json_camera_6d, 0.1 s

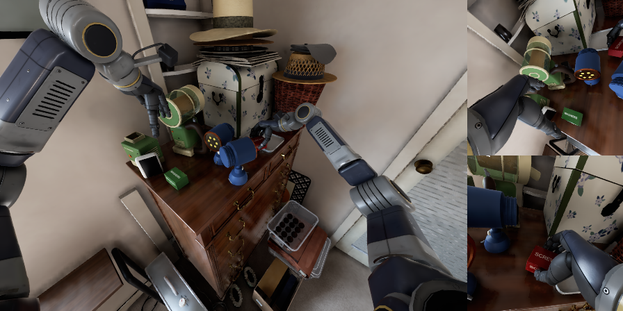R 100 -60 688, -42 74 53, -46 -67 58, 45, tips 15 15 124, 21 76 125, 4 75 125, -13 75 122, -27 75 110. L -204 -94 442, 2 77 63, 9 63 -77, 96, tips 15 12 123, 21 -106 124, 4 -106 125, -13 -107 122, -28 -104 102. Camera 448, -2 -78 -62
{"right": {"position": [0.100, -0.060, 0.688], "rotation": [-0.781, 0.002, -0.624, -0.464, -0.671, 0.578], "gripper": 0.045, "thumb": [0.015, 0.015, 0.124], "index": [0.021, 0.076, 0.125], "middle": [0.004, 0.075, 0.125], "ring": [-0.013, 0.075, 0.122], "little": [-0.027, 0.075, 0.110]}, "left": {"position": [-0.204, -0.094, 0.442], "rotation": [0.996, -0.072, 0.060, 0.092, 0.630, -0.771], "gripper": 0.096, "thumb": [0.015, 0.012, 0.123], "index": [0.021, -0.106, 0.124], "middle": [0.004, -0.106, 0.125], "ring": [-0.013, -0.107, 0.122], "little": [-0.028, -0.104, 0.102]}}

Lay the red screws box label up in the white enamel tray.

{"right": {"position": [0.113, -0.071, 0.699], "rotation": [-0.850, -0.082, -0.520, -0.314, -0.714, 0.626], "gripper": 0.030, "thumb": [0.015, 0.031, 0.122], "index": [0.021, 0.068, 0.124], "middle": [0.004, 0.071, 0.124], "ring": [-0.012, 0.073, 0.122], "little": [-0.027, 0.075, 0.110]}, "left": {"position": [-0.205, -0.094, 0.442], "rotation": [0.996, -0.072, 0.060, 0.092, 0.631, -0.770], "gripper": 0.096, "thumb": [0.015, 0.012, 0.123], "index": [0.021, -0.106, 0.124], "middle": [0.004, -0.106, 0.125], "ring": [-0.013, -0.107, 0.122], "little": [-0.028, -0.104, 0.102]}}
